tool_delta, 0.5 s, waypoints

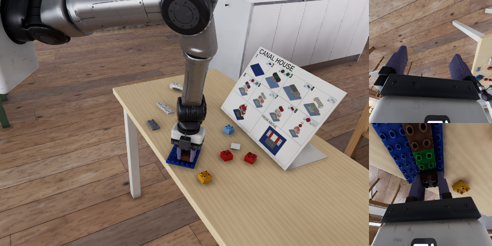R 35 602 709, -1 100 1, 96 1 -27, 30. L -707 340 1242, 7 100 7, 100 -7 0, 94. Base. Camera 640, 3 56 83, 100 -5 0

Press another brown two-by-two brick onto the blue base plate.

R506500504500500500471
